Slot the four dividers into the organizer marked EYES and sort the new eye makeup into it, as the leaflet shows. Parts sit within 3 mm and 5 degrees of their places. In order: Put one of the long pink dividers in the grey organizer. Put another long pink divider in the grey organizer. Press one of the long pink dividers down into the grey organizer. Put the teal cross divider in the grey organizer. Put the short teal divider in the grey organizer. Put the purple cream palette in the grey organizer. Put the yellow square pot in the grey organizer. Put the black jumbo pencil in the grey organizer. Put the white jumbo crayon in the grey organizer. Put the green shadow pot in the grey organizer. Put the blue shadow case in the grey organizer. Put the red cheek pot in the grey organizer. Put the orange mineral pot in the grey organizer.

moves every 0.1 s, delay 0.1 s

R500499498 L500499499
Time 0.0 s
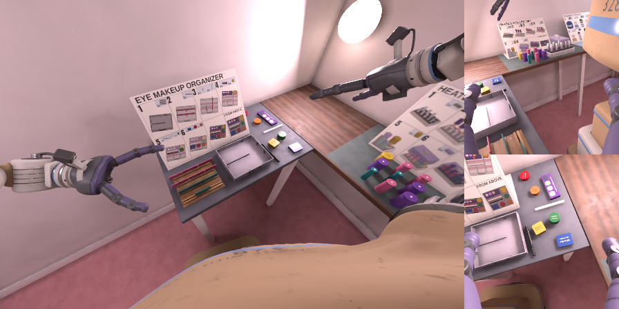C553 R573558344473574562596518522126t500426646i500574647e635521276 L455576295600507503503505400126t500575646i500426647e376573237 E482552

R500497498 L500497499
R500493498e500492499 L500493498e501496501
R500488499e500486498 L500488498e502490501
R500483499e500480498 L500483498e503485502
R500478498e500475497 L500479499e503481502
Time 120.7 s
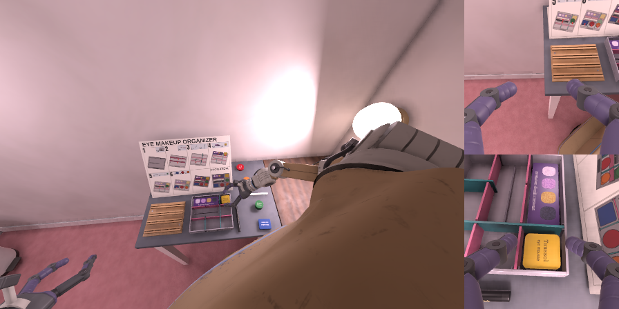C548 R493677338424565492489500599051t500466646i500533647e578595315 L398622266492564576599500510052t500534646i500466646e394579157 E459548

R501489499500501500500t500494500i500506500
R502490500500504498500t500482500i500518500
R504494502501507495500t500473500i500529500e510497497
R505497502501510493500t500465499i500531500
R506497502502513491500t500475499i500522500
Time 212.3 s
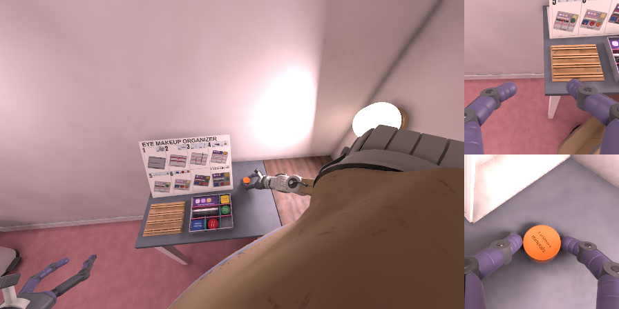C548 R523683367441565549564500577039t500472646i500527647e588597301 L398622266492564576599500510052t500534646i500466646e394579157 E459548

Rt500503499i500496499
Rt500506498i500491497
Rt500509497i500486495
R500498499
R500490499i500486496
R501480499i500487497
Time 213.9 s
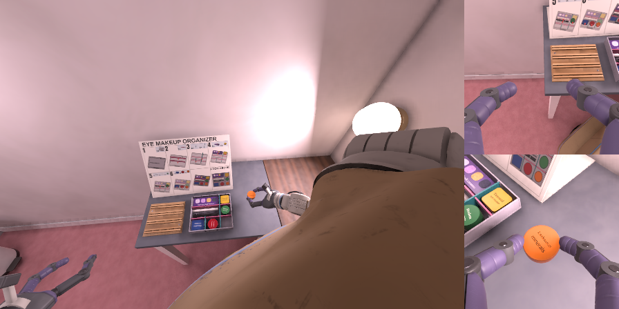C548 R524668335441564549564500577035t500474646i500525646e606587282 L398622267492564576599500510052t500534646i500466646e394579157 E459548

R456502462
R456502463
R459502465
R463502469
R472501476
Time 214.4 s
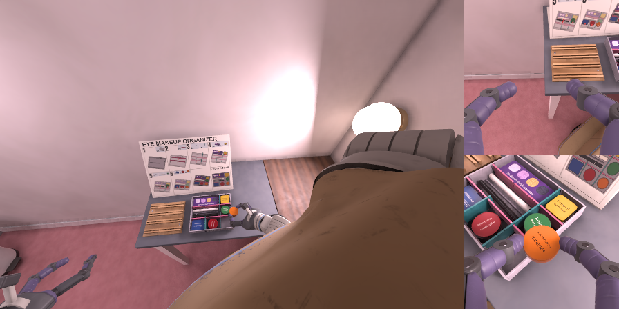C548 R502669316441564550564500577035t500474646i500525646e593597268 L398622267492564576599500510052t500534646i500466646e394579157 E459548

R481501483
R491500491
hold
hold
hold
hold
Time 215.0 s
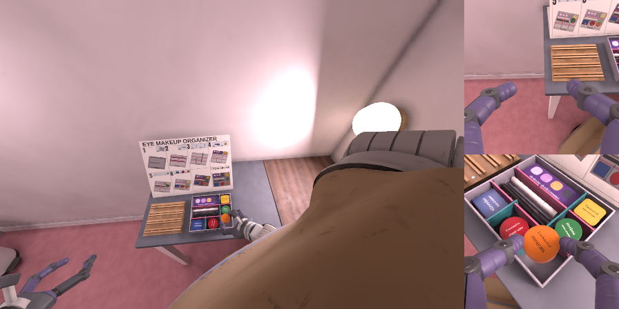C548 R495670310441564550564500577035t500474646i500525646e585601262 L398622267492564576599500510052t500534646i500466646e394579157 E459548

hold
R502500500
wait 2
R502499500
hold
R501499500499500500500
R501499500498500498500
R501500500496500495500
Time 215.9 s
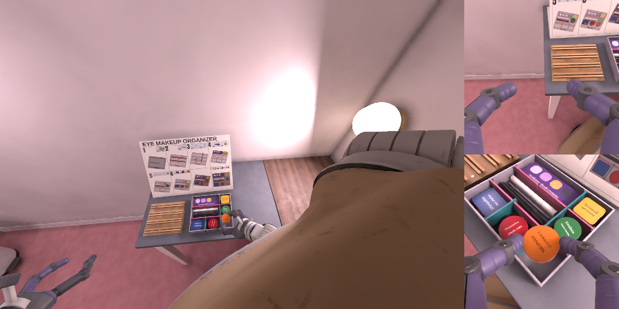C548 R495670311441565549564500577035t500474646i500525646e585600262 L398622267492564576599500510052t500534646i500466646e394579157 E459548

R500500501493500492500
R500501501491500489500
R500501501489500487500
R500502501488500486500e484509511
R500502501488500485500
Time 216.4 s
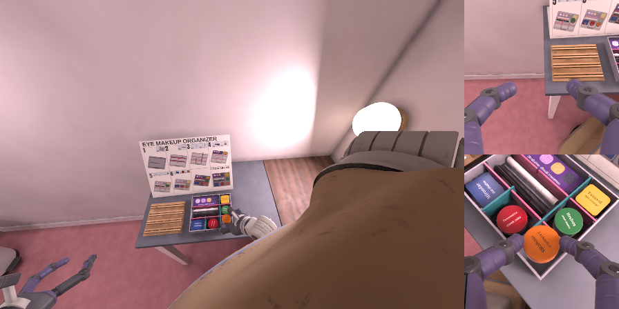C548 R496671311452578540564500577035t500474646i500525646e582602263 L398622267492564576599500510052t500534646i500466646e394579157 E459548

R500502501488500486500
R500501500489500488500
R500501501491500490500
R500503502494500493500
R498505502497500496500
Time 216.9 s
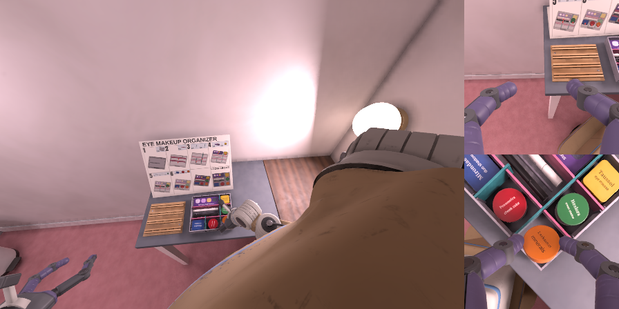C548 R496673311472593524564500577035t500474646i500525646e572607269 L398622267492564576599500510052t500534646i500466646e394579157 E459548

R498507502
R499507502t500507498i500490497
R500504501t500502499i500497499
Rt500499500i500501500
Rt500497500i500503500
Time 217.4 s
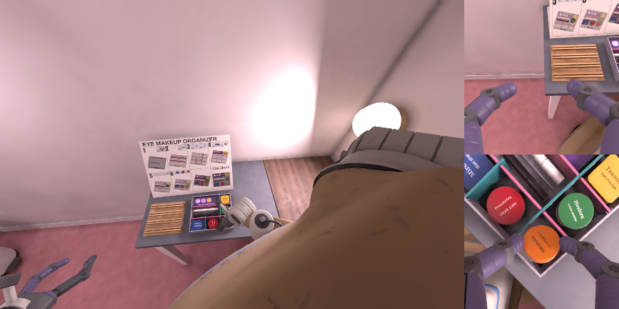C548 R495677312475595521564500577036t500473646i500526646e568608269 L398622266492564576599500510052t500534646i500466646e394579157 E459548

Rt500495500i500505500
R501499500t500494500i500506500
Rt500496500i500504500
Rt500499500
hold
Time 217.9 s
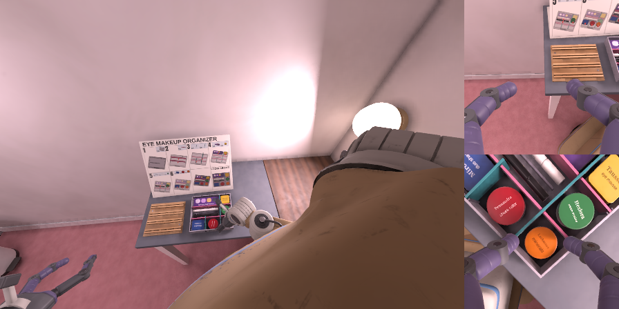C548 R495677312475594521564500577048t500467646i500532646e568608269 L398622266492564576599500510052t500534646i500466646e394579157 E459548

hold
R501490500
R501479500502500502500
R499471500505500507500
R499469498509500511500t500494500i500506500e524494508
R499470497511500513500t500482500i500518500e526493505
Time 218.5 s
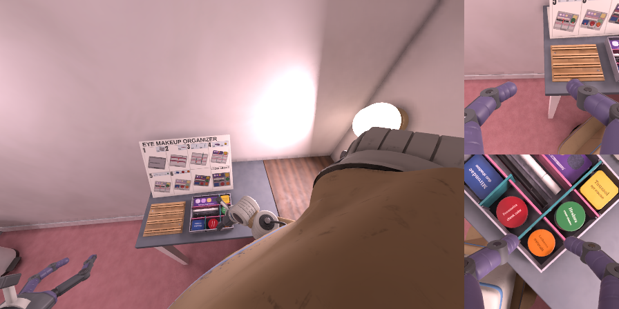C548 R494668312469592525564500577048t500467646i500532646e572607271 L398622266492564576599500510052t500534646i500466646e395579157 E459548

R498473497512500515500t500480500i500520500e524491498
R497477497512500515500e520491492
R498479498512500514500
R499484498509500510500
R499489499506500507500
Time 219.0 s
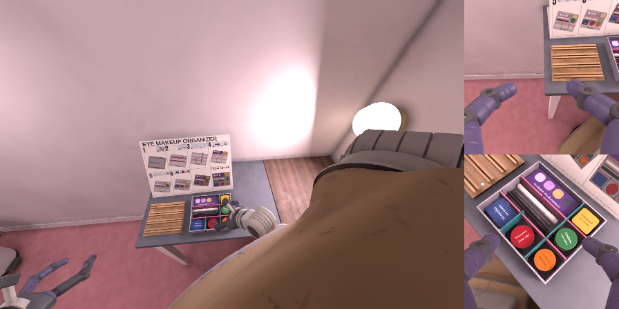C548 R492655311448574543564500577089t500447646i500552647e584602269 L398622267492564576599500510052t500534646i500466646e394579157 E459548

R500494499504500504500
R501497500
hold
R501499500
hold
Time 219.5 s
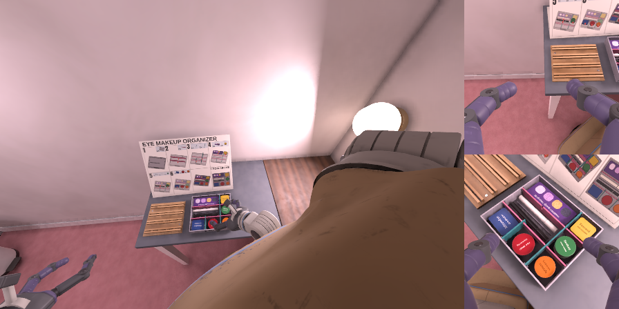C548 R491653311446571545564500577089t500447646i500552647e585602268 L398622267492564576599500510052t500534646i500466646e394579157 E459548

hold
hold
hold
hold
hold
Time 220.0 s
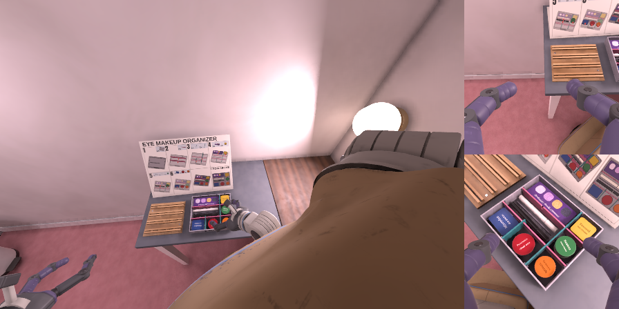C548 R491653311446571545564500577089t500447646i500552647e585602268 L398622267492564576599500510052t500534646i500466646e394579157 E459548

done
